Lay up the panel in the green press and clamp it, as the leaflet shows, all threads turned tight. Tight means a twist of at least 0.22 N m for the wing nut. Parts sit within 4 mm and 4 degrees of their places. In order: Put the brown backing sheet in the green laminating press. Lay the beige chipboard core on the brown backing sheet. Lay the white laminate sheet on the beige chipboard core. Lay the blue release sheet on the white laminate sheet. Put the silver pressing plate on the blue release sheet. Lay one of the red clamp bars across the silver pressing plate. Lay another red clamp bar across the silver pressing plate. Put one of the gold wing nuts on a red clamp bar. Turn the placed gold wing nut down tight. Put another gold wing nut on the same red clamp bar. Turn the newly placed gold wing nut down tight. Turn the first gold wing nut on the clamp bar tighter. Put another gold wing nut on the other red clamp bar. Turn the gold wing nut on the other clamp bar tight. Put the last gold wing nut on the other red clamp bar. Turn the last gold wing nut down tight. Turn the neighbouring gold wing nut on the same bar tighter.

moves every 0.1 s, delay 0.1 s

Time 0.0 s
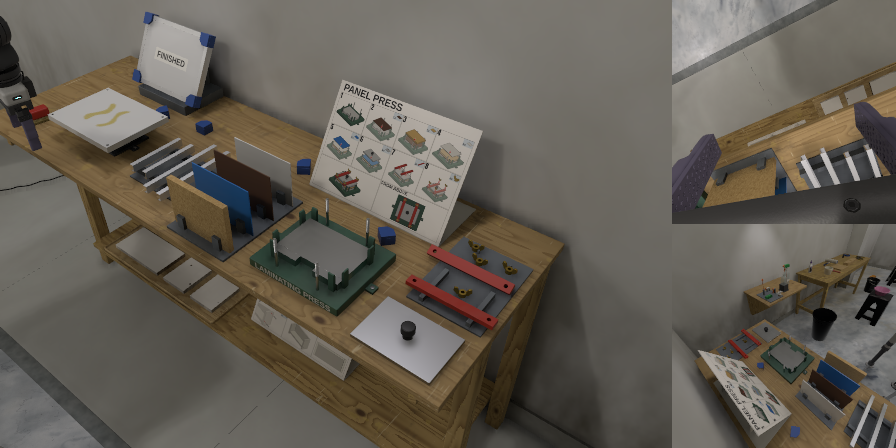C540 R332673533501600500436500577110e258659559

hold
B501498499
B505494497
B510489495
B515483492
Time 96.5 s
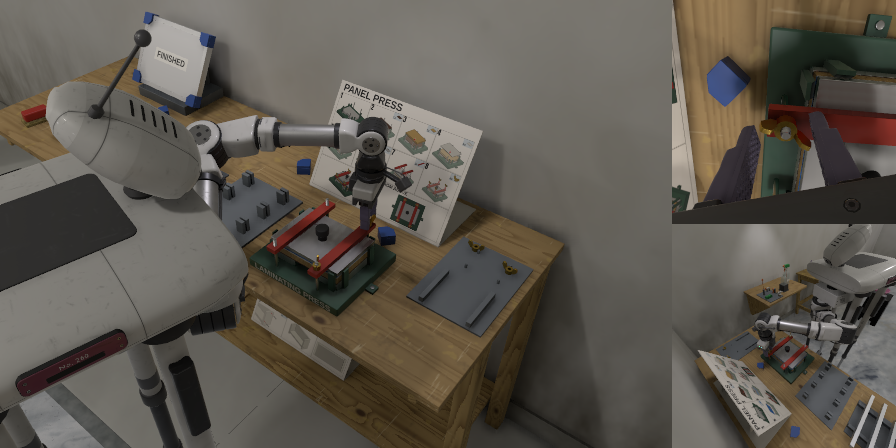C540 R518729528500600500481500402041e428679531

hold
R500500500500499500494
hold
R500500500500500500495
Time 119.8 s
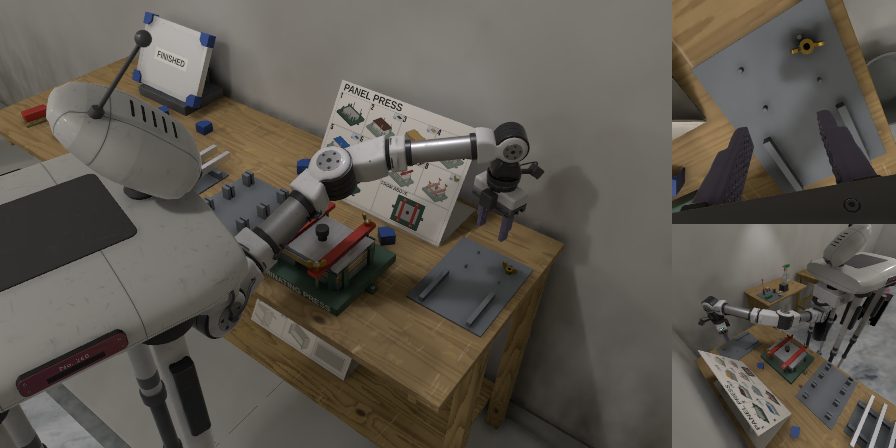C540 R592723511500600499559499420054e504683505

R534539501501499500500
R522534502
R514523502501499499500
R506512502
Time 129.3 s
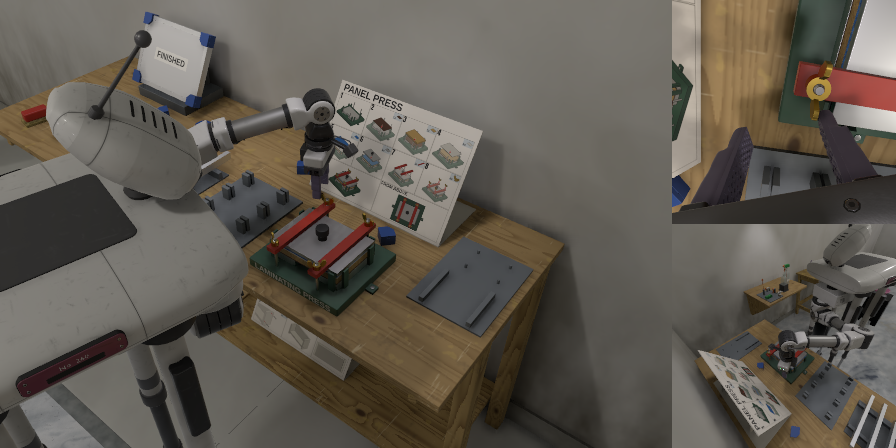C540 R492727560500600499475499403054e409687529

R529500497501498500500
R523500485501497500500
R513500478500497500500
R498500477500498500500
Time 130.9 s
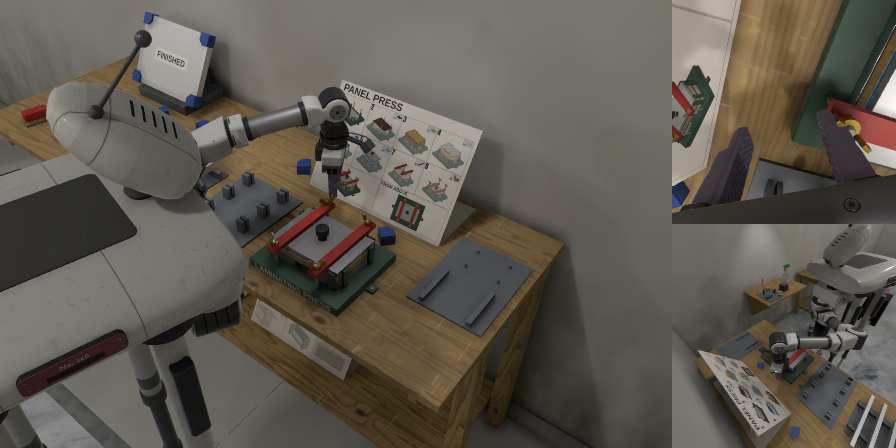C540 R500727557500600500489500401054e415685531

R487500479500497500500
R475500488500497500500
R470500499500498500500
R473500511499498500500
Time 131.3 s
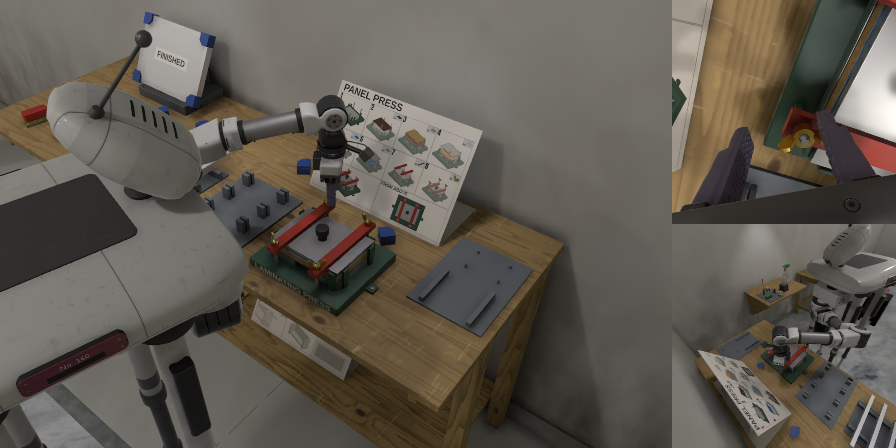C540 R493727550500600501493501400054e406685527

R482500520499498500500
R497501523500497501500
R510501522500497501500
R522500514500498500500
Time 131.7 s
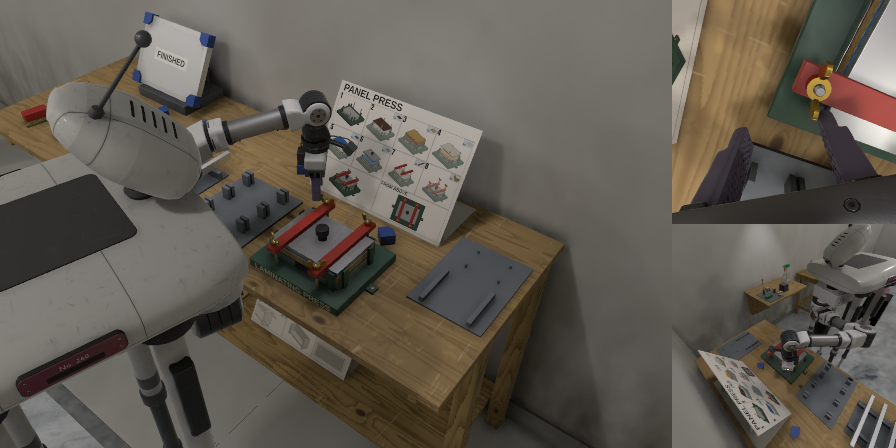C540 R488727558500600500496500400054e407686528

R528500503501498500500
R526500491501498500500
R518500482500498500500
R502500478500498500500
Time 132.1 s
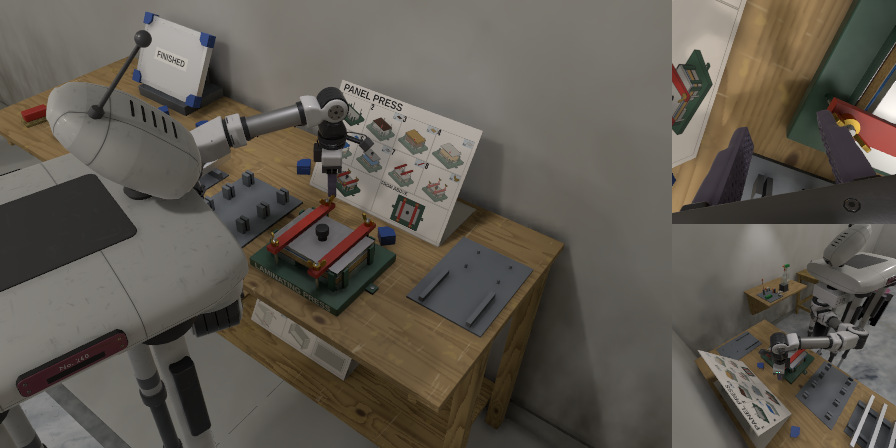C540 R499727558500600500499500400054e415685530

R489500478500496499500
R486501481500482499500
R489502486500467500494
R492502491500458500500
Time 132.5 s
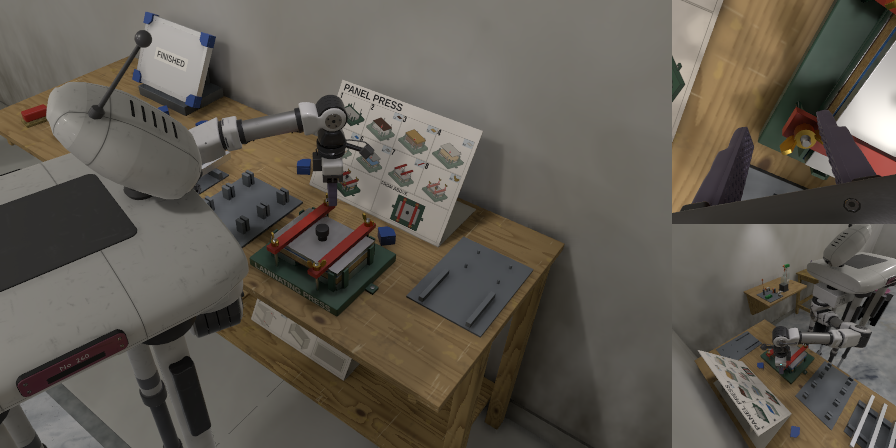C540 R495727550501600500519500402054e408682527

R494502495500455500500
R496502497499456500500e496492495
R499502499500461500494e499503501
R500501500500476500494
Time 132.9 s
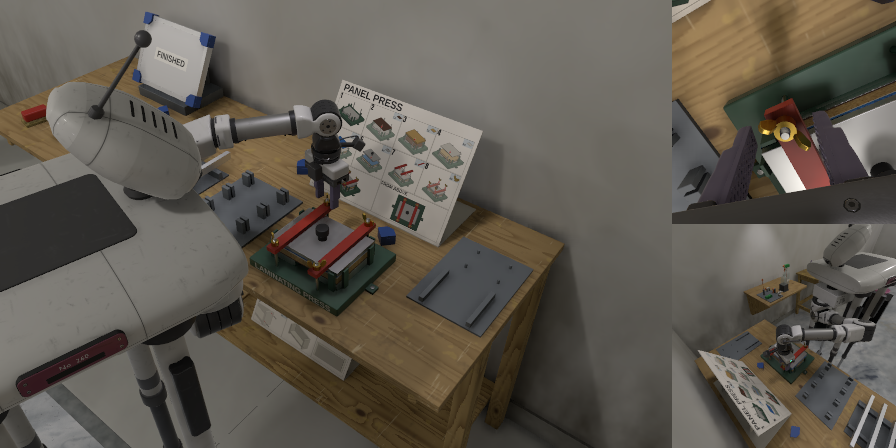C540 R493728547500600500579500438044e406679525

R500500500500491500494
R499500500500499500494
R500500500500501500494
R500500500500500500494
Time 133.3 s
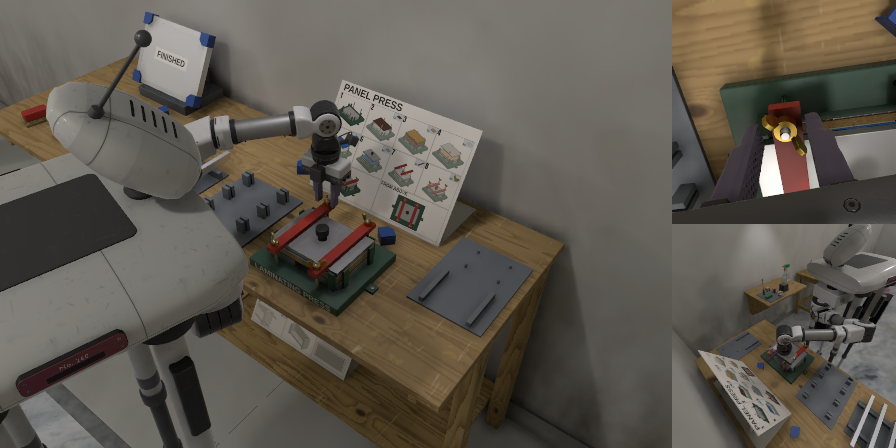C540 R493729547500600500583500444032e406680525

R500500500500500500494
R500500500500500500495
R500500500500504500500
R500500500500522500500
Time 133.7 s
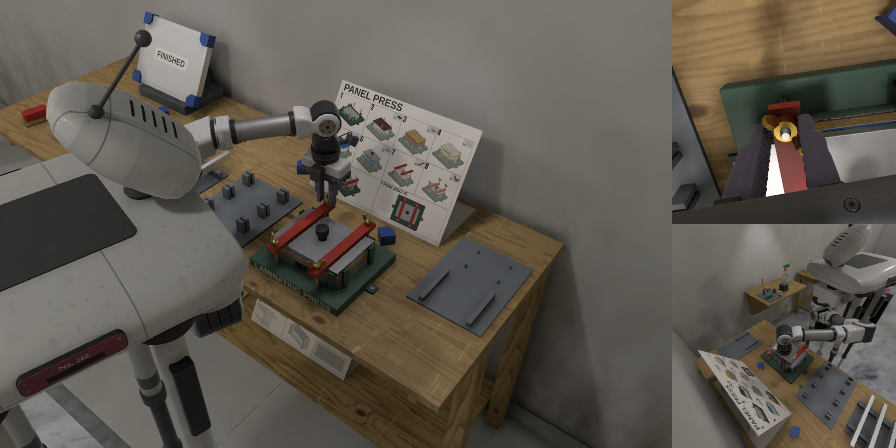C540 R493728547500600500582500443024e406680525

R500500500500541500500
R500500500500550500500
R500500500500552500500
R500500500500552500500
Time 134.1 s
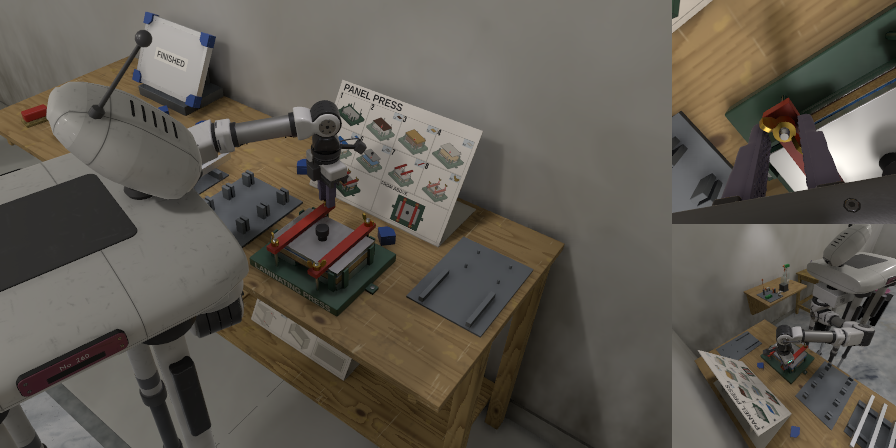C540 R493728547501600500536500407025e406686528

R499500500500552500497e502505502
R499500500500553500508e501500500
R499500500500552501500
R499500500500544501500e501496499
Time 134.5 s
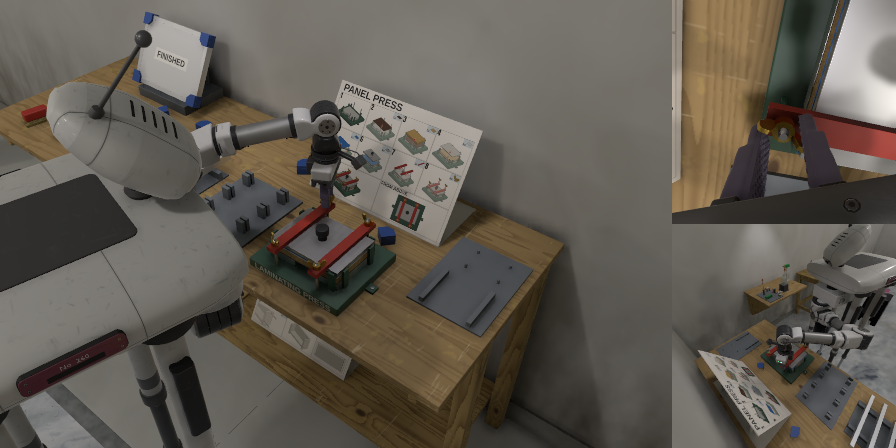C540 R493728547500600500452500412027e407689529

R500500500499534500500
R500500500499521500500e500499500
hold
hold
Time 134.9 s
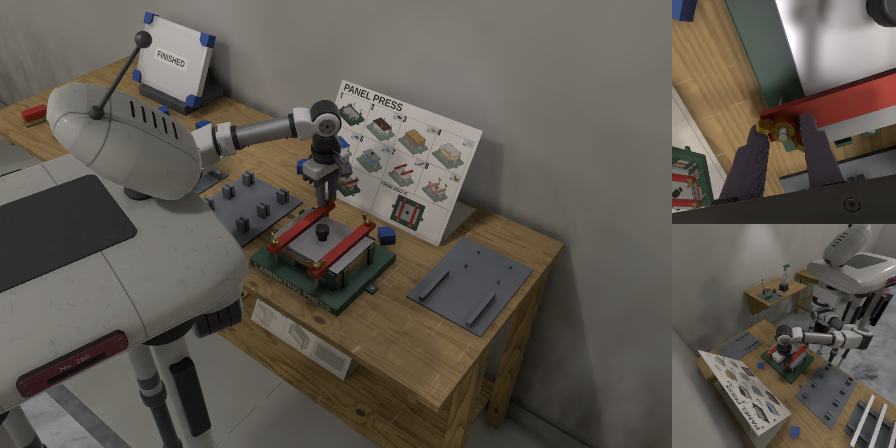C540 R493728547500600500429500430027e407687528

hold
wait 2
R500489500500503500510
R498479499500500500500
R493473492501487500500
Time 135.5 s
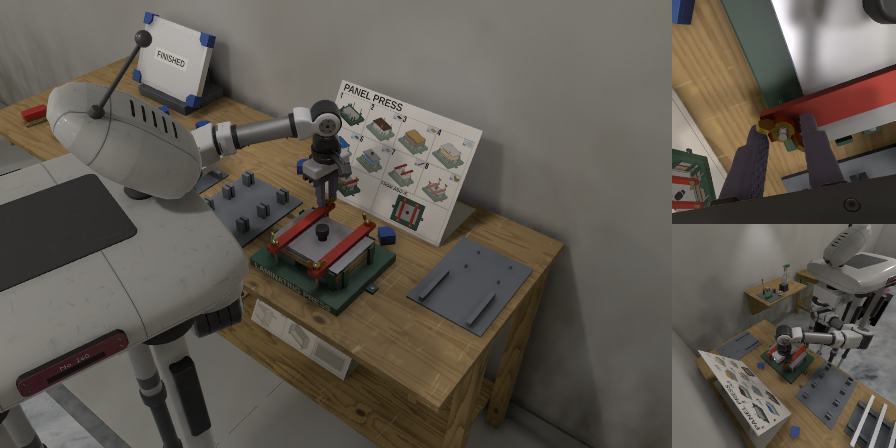C540 R493726547500600499429500429028e407686528

R486474483501471500500
R481486476500459500500
R479498474499452500494
R478501473499449500500e474493482
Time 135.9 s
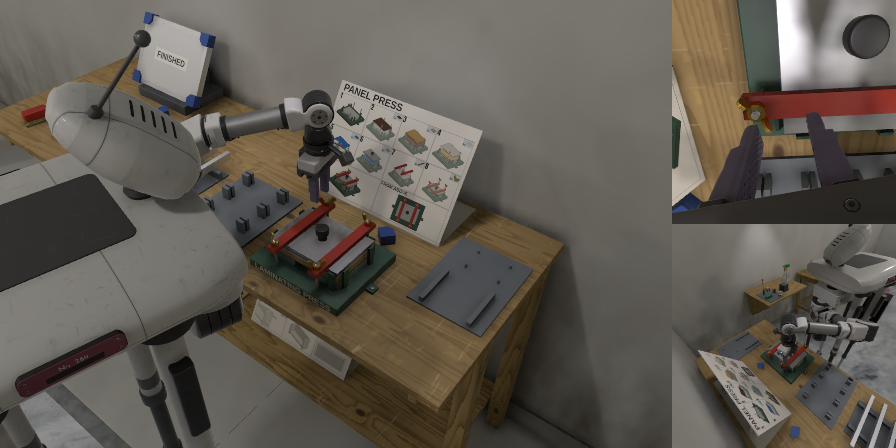C540 R486720538500600500479500402037e399677520

R478499473500448500500e475497483
R478500473500448500500e476499483
R478500473500448500500e477501483
R478500473499448500497e477499481
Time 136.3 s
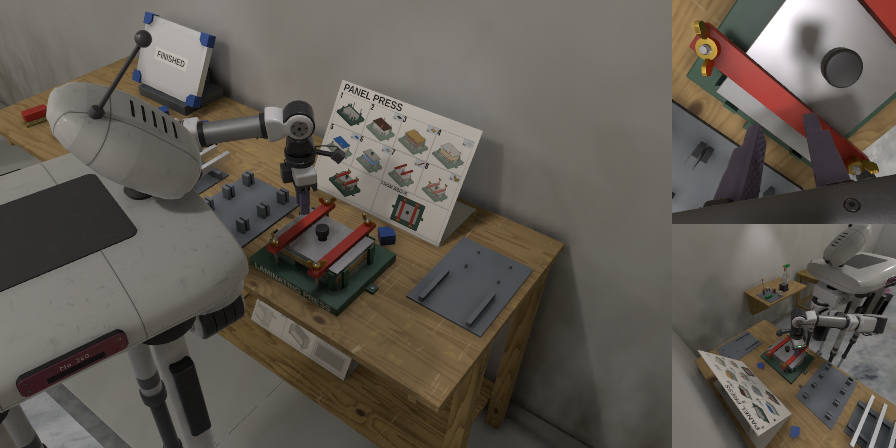C540 R477720527500600501545500411031e388676512

R478500473499448500500e478501481
R478500472500448500500e478506483
R479501474500450500500e479502480
R484509480499461501500e483496480
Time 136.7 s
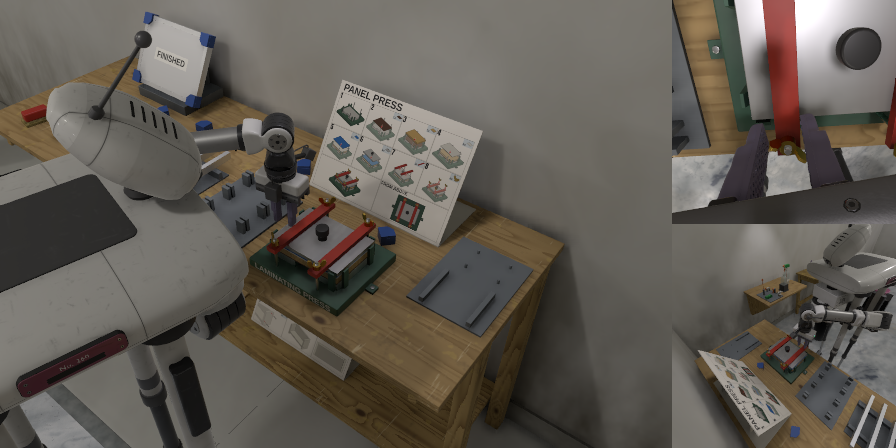C540 R467720514501600501597500478028e378677504

R489518486499474501500
R494521494500487500500
R498518498500498500496
R500511500499511500500
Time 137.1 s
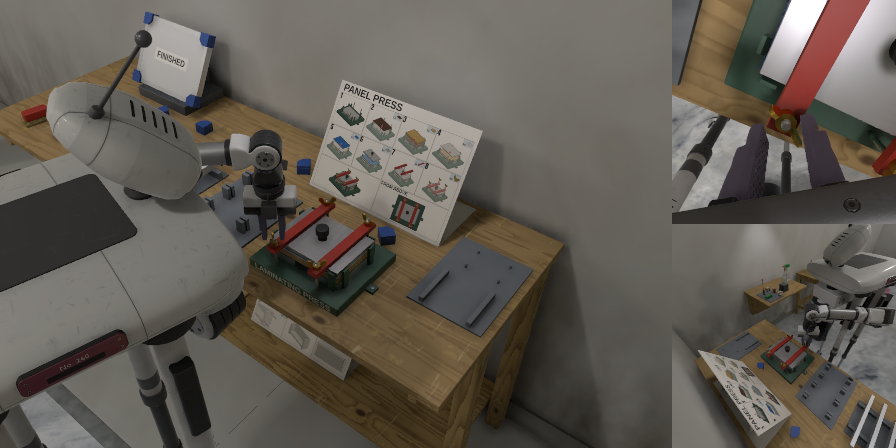C540 R464727511500600501600500502028e374677499

R501504500500523500500
R501501500500534500500
R500500500500542500500
R499500500500545500500e503521512
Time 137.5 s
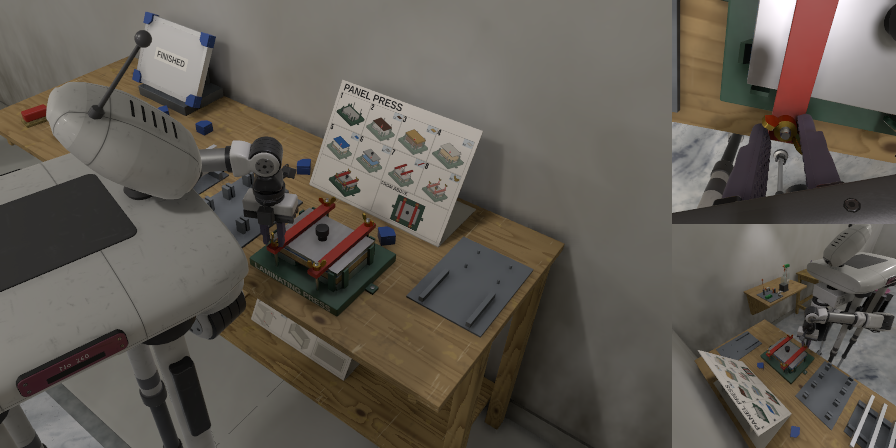C540 R464729511500600500593500463025e375686505

R499500499500545500500e501511506
R499500499500545500500e500500500
R498500499500545500500e499499498
R498500499500545500500e500499498
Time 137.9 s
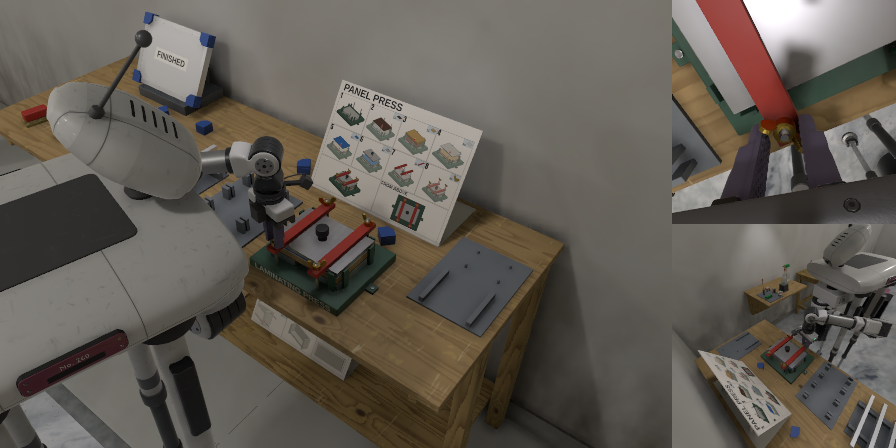C540 R464729511501600500550500413026e375688506

R498500499499545501500e500498499
R498500499500538501496e500497499
R498500500500530500500
R498500500500519500500
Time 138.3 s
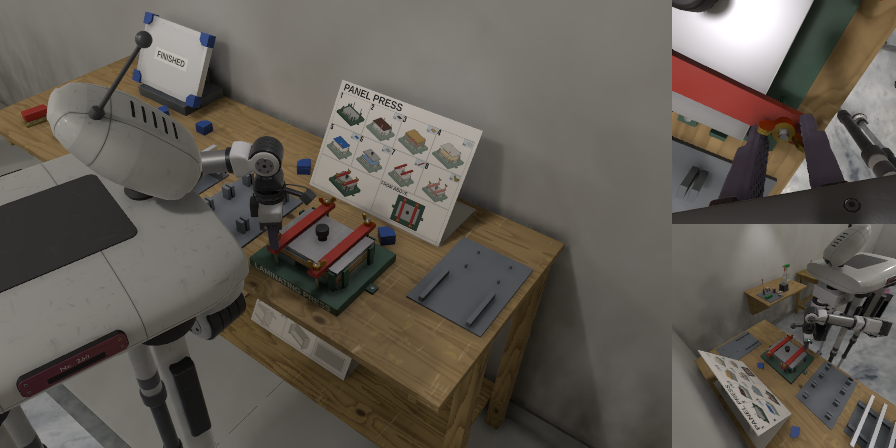C540 R464729511501600500495500400028e375688506

hold
hold
hold
hold
R499490500500503501526
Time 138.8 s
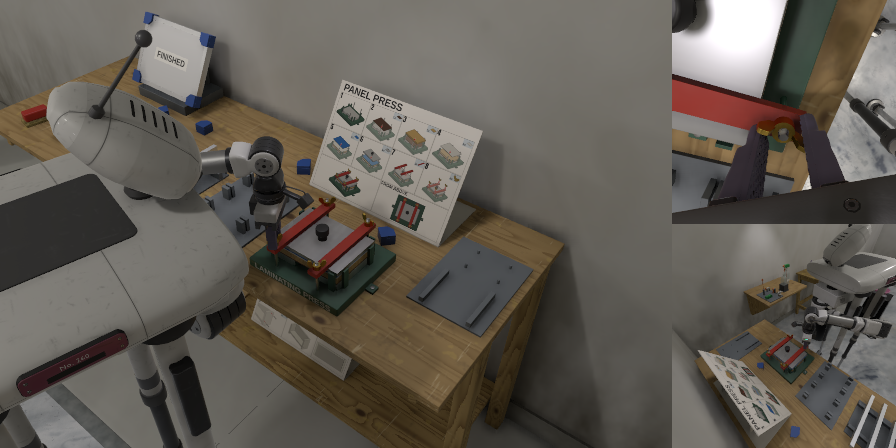C540 R464729511501600500485500401028e375689507

R498479500
R496464501e501483494
R491455503e498480489
R482455504e490476476
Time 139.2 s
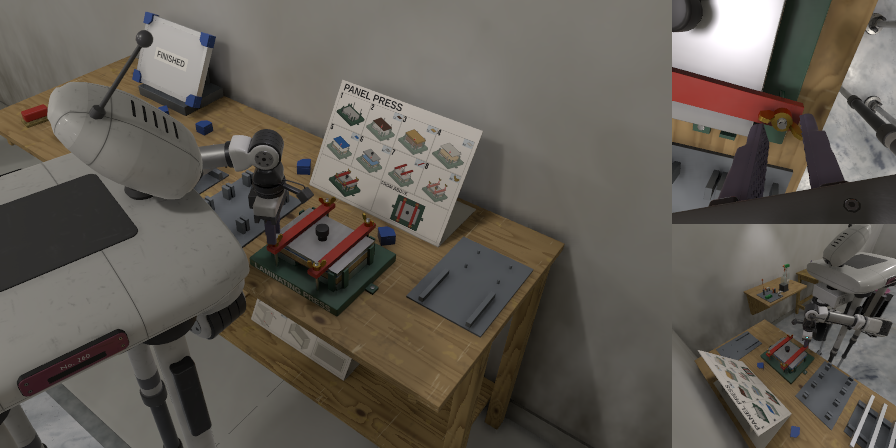C540 R463719511500600500484500401039e375683504

R475460506e486482472
R472462506e486489475
R473466506e489491478
R480475505e492493484
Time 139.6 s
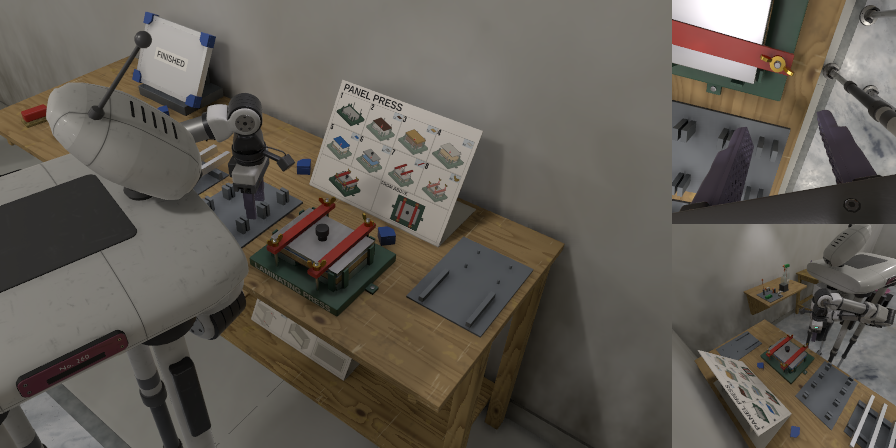C540 R452702513500600500483500402054e370677493

R487485503
R494493501
hold
R500500500
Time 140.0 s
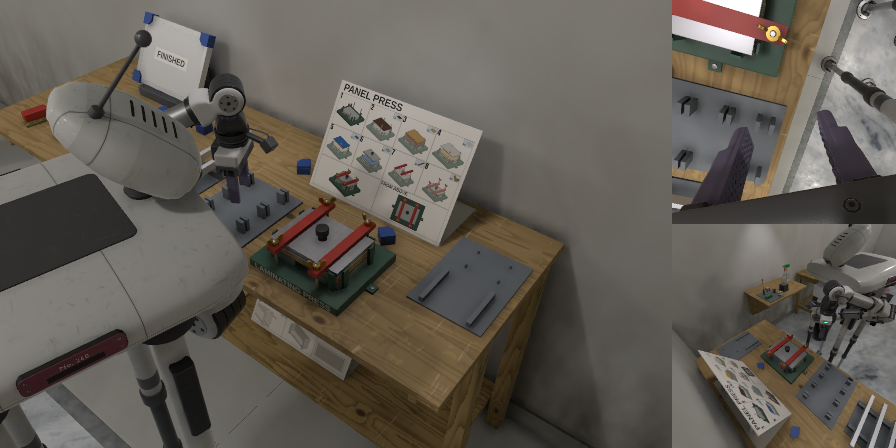C540 R447696514500600500483500402054e369676491

hold
hold
hold
hold
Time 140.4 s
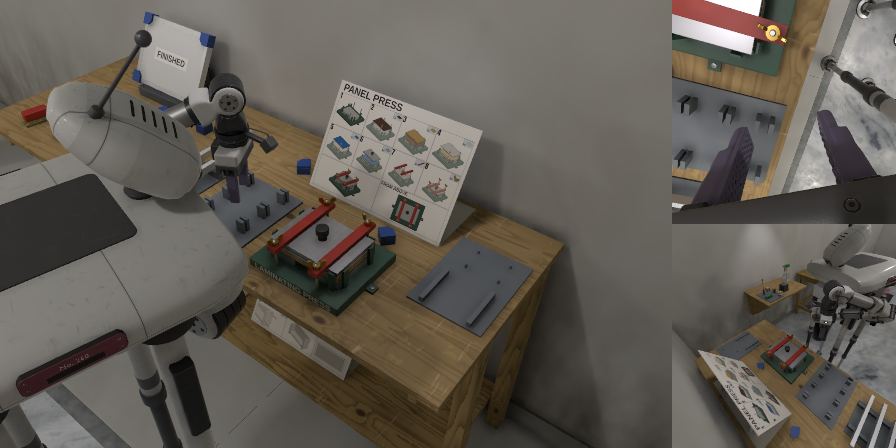C540 R447696514500600500483500402054e369676491

hold
hold
hold
hold
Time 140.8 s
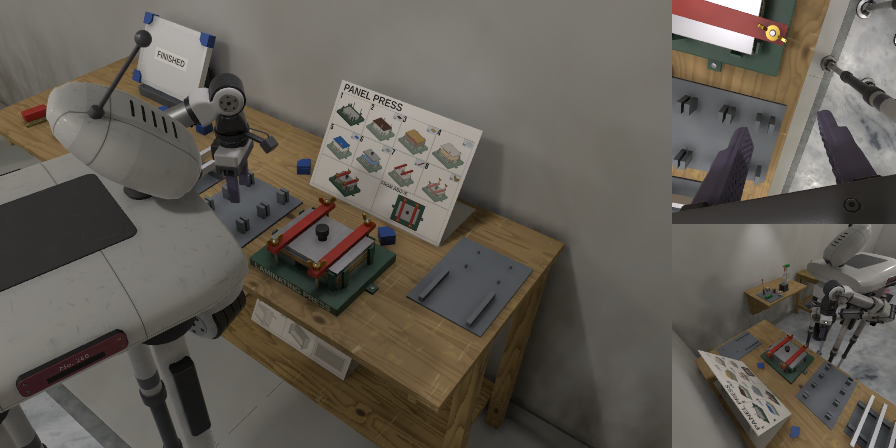C540 R447696514500600500483500402054e369676491

done
